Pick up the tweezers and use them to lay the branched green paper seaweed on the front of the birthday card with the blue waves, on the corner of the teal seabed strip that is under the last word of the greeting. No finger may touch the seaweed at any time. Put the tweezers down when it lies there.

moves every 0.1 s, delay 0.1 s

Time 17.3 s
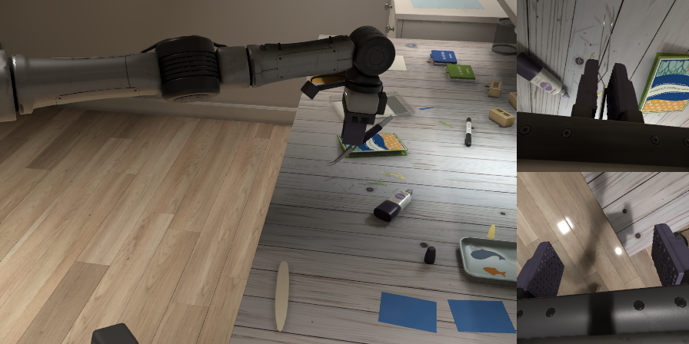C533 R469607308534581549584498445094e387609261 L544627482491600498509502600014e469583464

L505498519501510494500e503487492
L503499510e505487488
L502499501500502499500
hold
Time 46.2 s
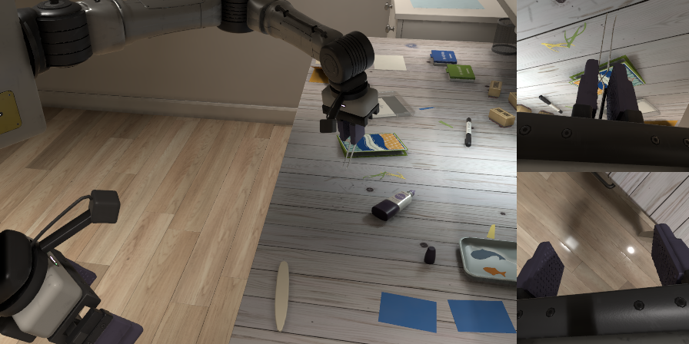C533 R458607351546581537565498424094e365609328 L546628484519596519425501566013e488576541

L515504498512505489500
L513505498511505490500
L511504498510504492500
L508504499507503494500
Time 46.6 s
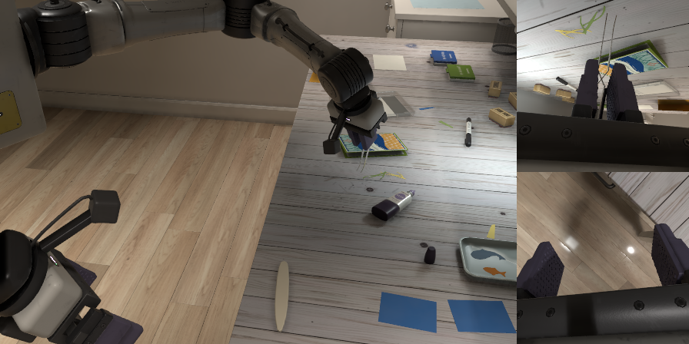C533 R458607351546581537565498424094e365609328 L552629483534588533430501572013e491577536

L504505499
L502505500501501499500
L501506501
L500506500
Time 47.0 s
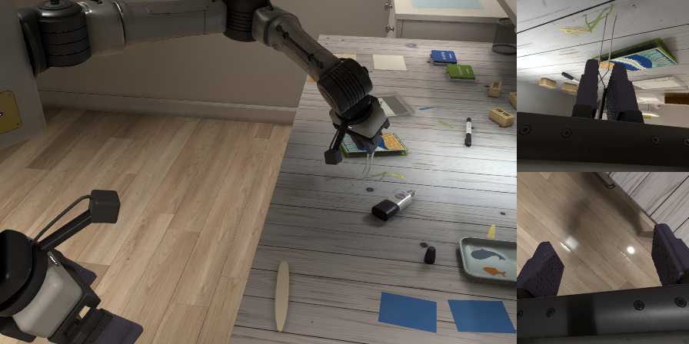C533 R458607351546581537565498424094e365609328 L554631483539585536432500573013e492578534

L500505500
L500503500
hold
hold
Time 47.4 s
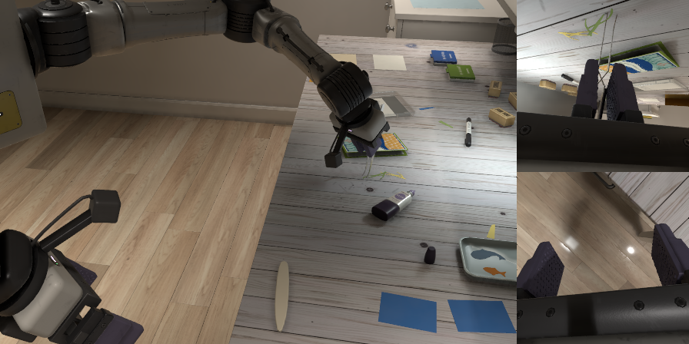C533 R458607351546581537565498424094e365609328 L554633483539585536432500573013e492579533

L499502499500500500503
hold
hold
hold
hold
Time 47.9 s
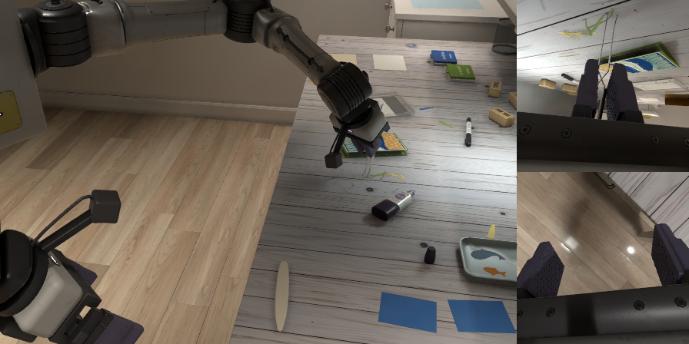C533 R458607351546581537565498424094e365609328 L554633483539584536432500573017e492579533

hold
hold
L500497500
L500494500
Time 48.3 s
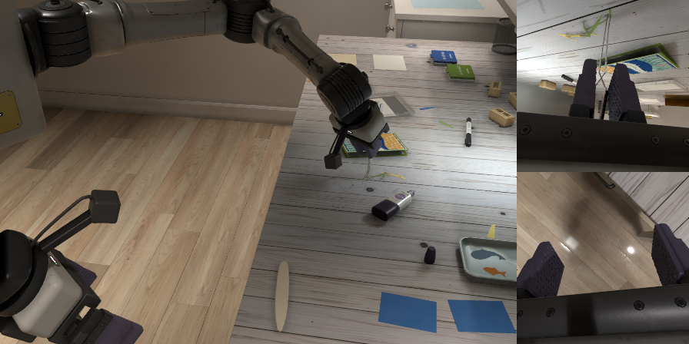C533 R458607351546581537565498424094e365609328 L554633483539585536432500573017e492579533

L500489500
L500486500
L500486500
L500488501
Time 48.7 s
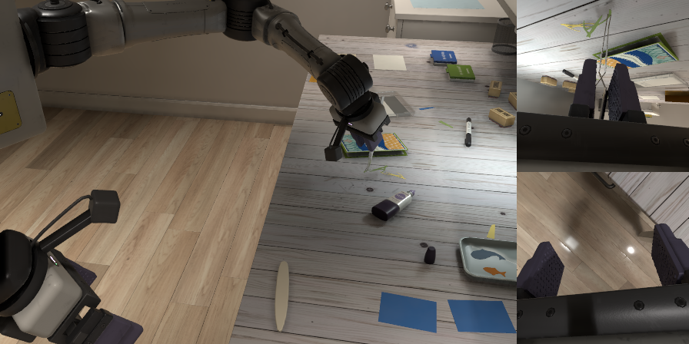C533 R458607351546581537565498424094e365609328 L554629483539585536432500573017e492578534

L500492501
L500497500
hold
hold
L498500511499504500500
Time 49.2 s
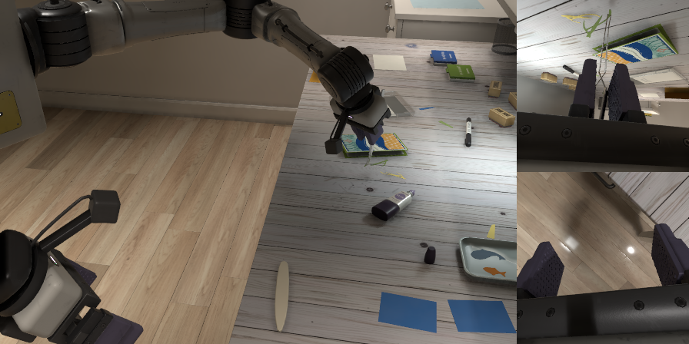C533 R458607351546581537565498424094e365609328 L554626483539585536432500573017e492577534

L496499523498508500500
L495499535497512499500
L494499540497515499500
L494499543497516499500
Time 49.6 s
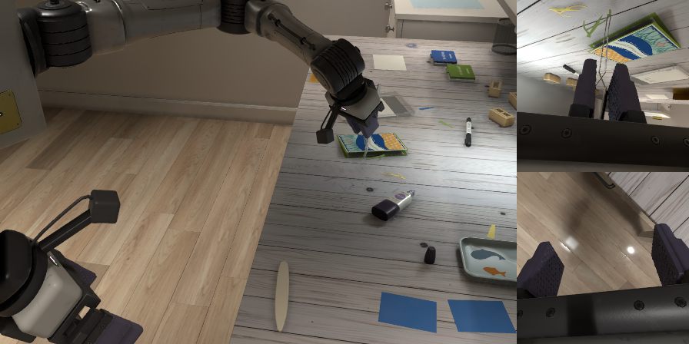C533 R458607351546581537565498424094e365609328 L553626491543585530440502580017e486577544

L494500541497515499500
L495502535497513500500
L496504526497510500500
L498509515
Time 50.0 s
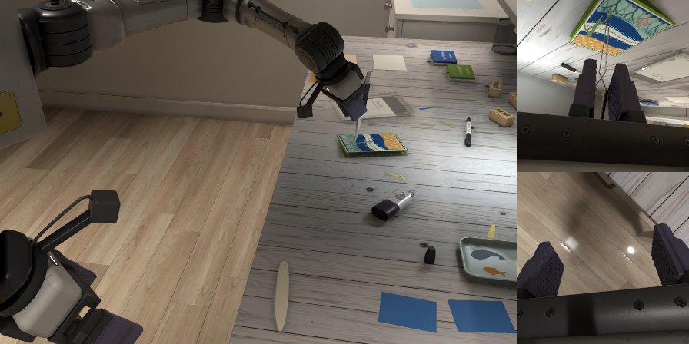C533 R458607351546581537565498424094e365609328 L550626509549586516459507591017e472576560

L499514506500502500500
L500513501
L500508500
L500504500
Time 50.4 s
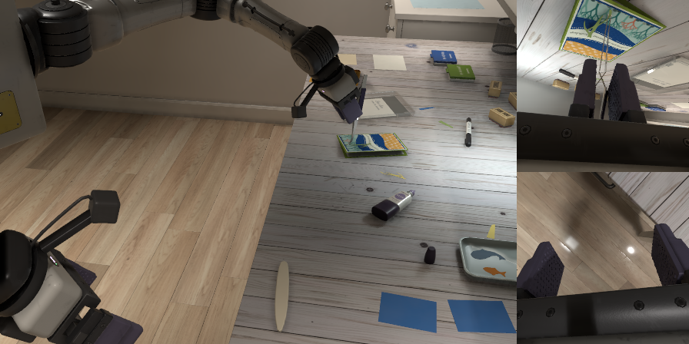C533 R458607351546581537565498424094e365609328 L550630513550586512464508593017e469575563

hold
hold
hold
L500499500500500500494
hold
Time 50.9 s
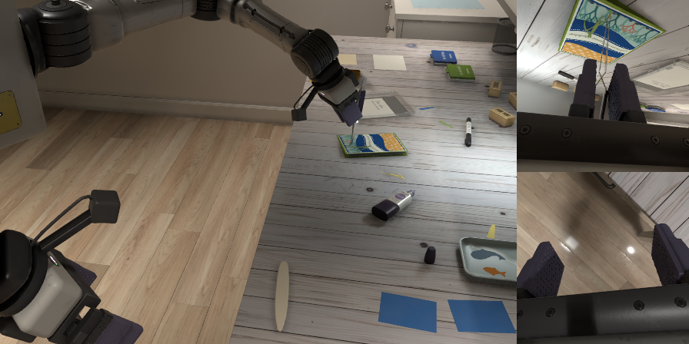C533 R458607351546581537565498424094e365609328 L550632513549586512464508593017e469575563

L500500500500500500494
hold
hold
hold
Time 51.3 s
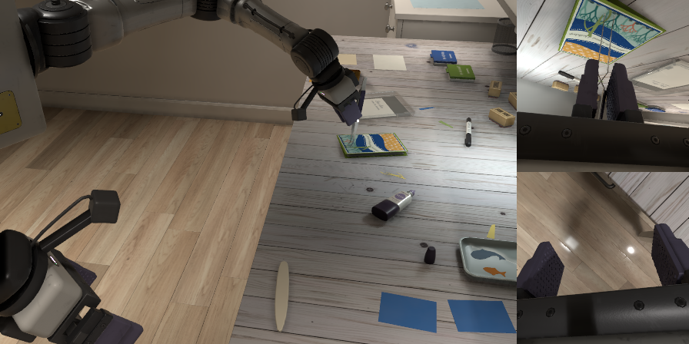C533 R458607351546581537565498424094e365609328 L550631513549586512464508593013e469575563

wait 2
Re500500500 L500493499e500504500
L500486496500499502500
L499480488501496506500
L499478480501493510500
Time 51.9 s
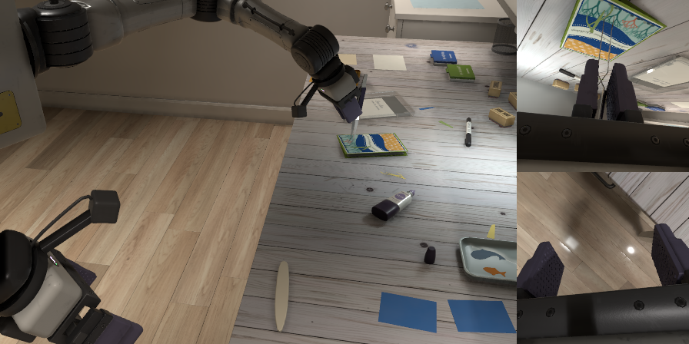C533 R458607351546581537565498424094e365609328 L550629512549587512463507593013e469576563

L498482470499491512500
L497489464497490513500
L495496459494490513500
L494502456492490513500
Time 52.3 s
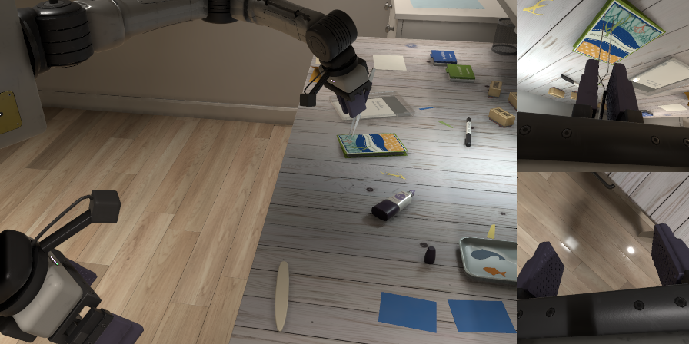C533 R458607351546581537565498424094e365609328 L549621500532593516452501587013e479576553

L494505455492490513500
L494506454492490513500
L493505454491490512500
L493505455490490511500e516499473
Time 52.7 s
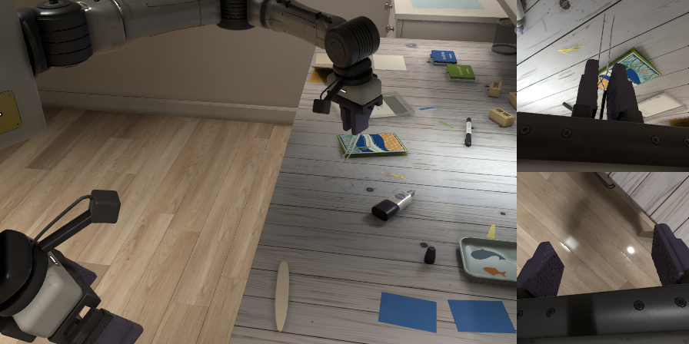C533 R458607351546581537565498424094e365609328 L546623481511599508439501579013e488575540

L492505455489490511500e514499475
L492506455489490510500
L492506455489490509500
L492506455488490509500
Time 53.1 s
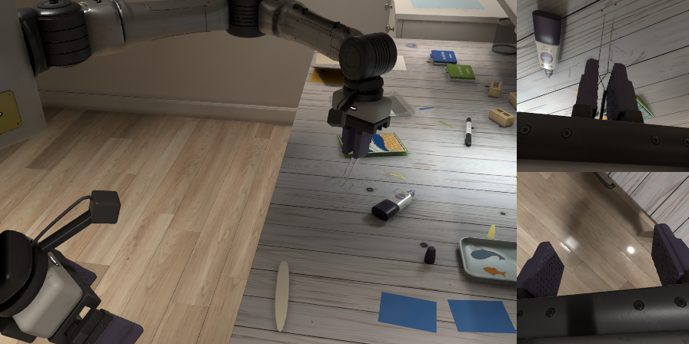C533 R458607351546581537565498424094e365609328 L543625462495600493427501569013e494576529

L492506455488490510500
L492506455488490510500
L492506454488490509500
L491506454487490507500
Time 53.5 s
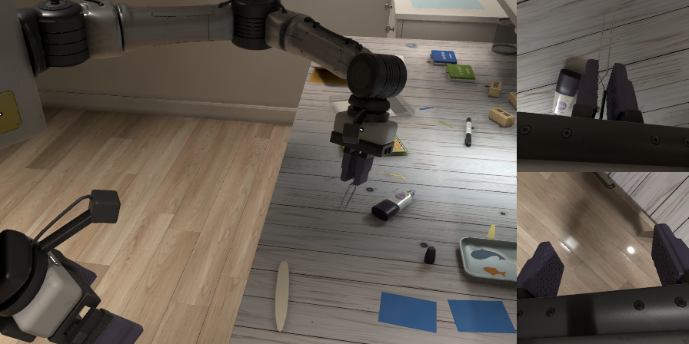C533 R458607351546581537565498424094e365609328 L539628442483595474418500557013e498579519

L490506454486490506500e503507485
L490506454486490506500
L491505454486490506500
L491507454486490506500
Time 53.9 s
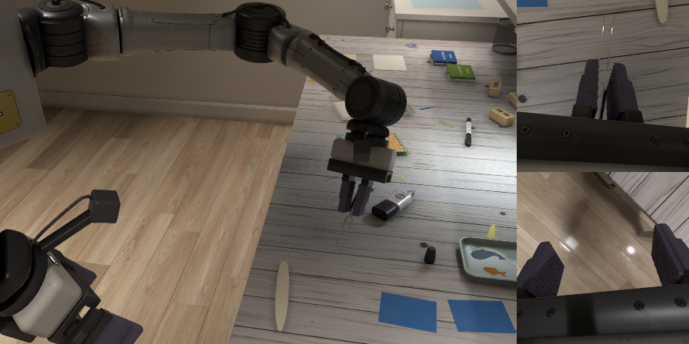C533 R458607351546581537565498424094e365609328 L535630422479586454410501544013e499583511

L491509457487490506500
L492513462488491505500
L493518470489493504500
L495522477491494502500
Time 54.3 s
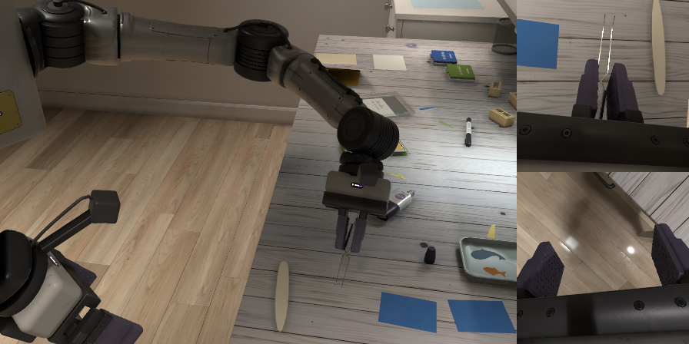C533 R458607351546581537565498424094e365609328 L531634403479573435405500530013e500590503

L496522483493495501500
L497519488494496501500
L499515494e499507496
L500510498499499500500
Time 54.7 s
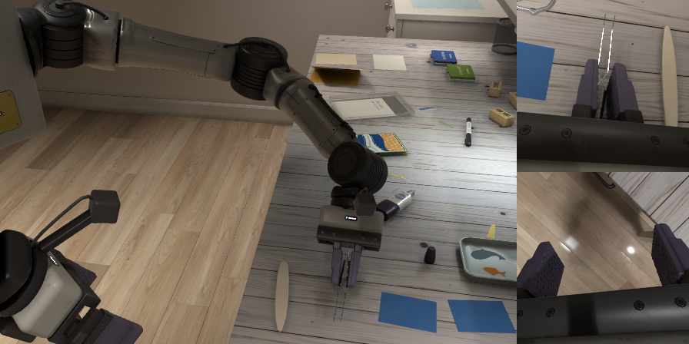C533 R458607351546581537565498424094e365609328 L529643395482565426403500523013e499597500

L500505500
L500502500
hold
L500500500
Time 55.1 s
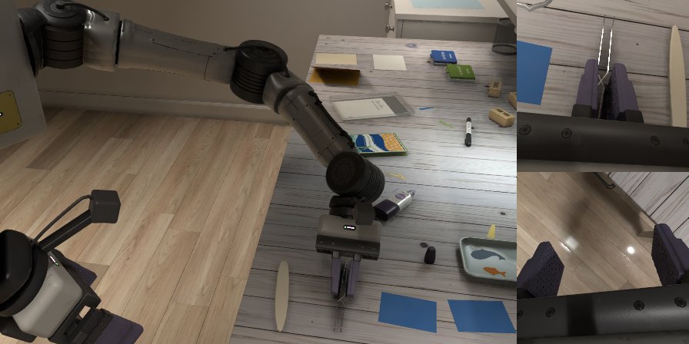C533 R458607351546581537565498424094e365609328 L529646395483564425402500522013e499598499

L500500500500500500523
hold
hold
hold
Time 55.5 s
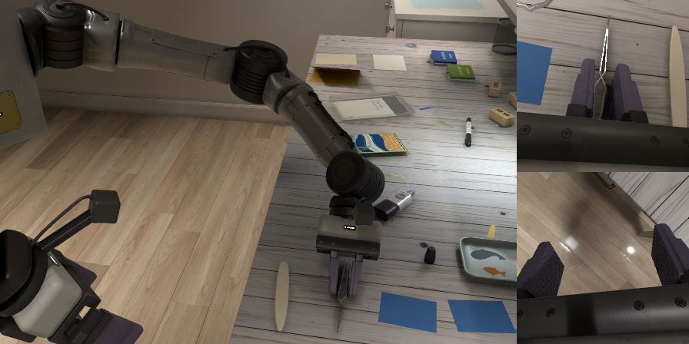C533 R458607351546581537565498424094e365609328 L529646395483564425402500522024e499598499

hold
hold
L500498500500500500507
L500488500
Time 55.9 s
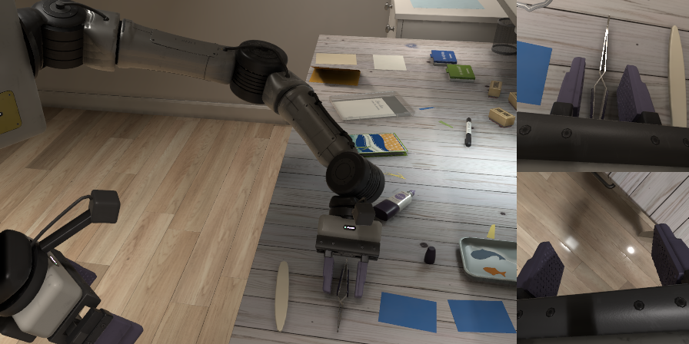C533 R458607351546581537565498424094e365609328 L529646395483564425402500522040e499598499

L500477501500500500515
L497468505
L494464510500500500525
L490460515
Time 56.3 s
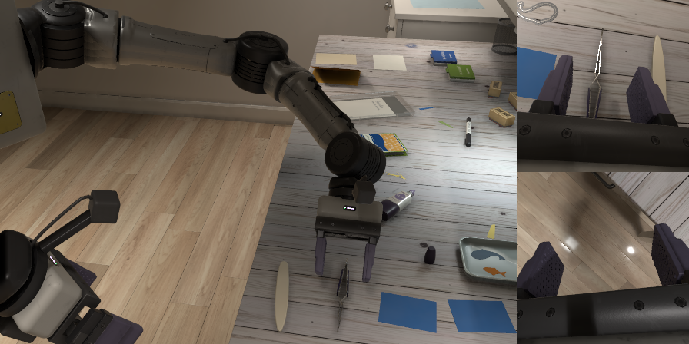C533 R458607350546581537565498424094e365609328 L528635396483564425402500522062e499594502

L489459518500500500518
L490467516
L493478511
L496489504
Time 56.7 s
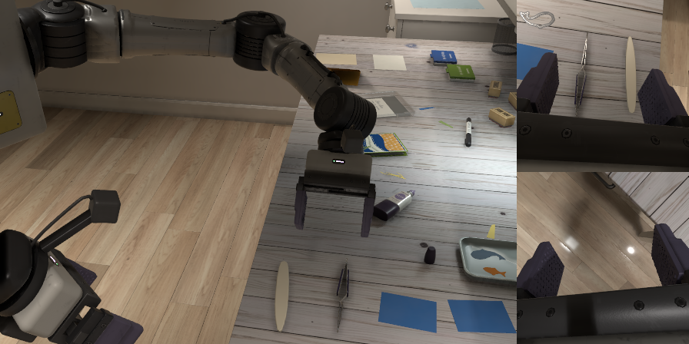C533 R458607351546581537565498424094e365609328 L524620403484565425402500522085e499586511

hold
L500500500
hold
hold
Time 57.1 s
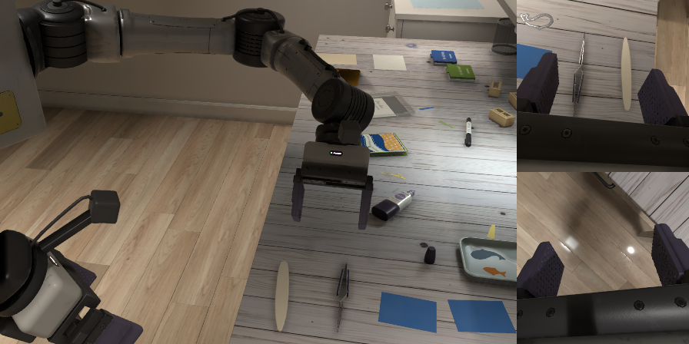C533 R458607351546581537565498424094e365609328 L524618403483564425402500522085e499585513

hold
hold
hold
hold
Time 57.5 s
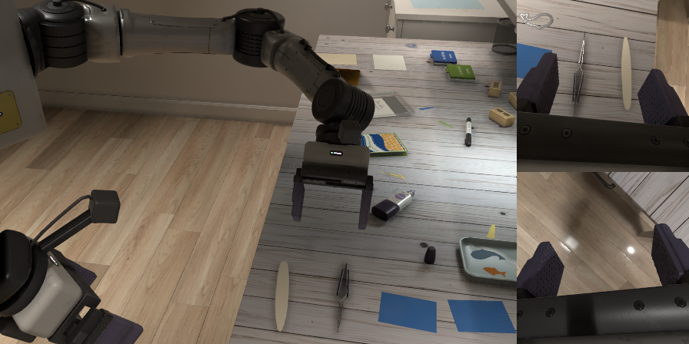C533 R458607351546581537565498424094e365609328 L524618404483564425402500522085e499585513

hold
hold
hold
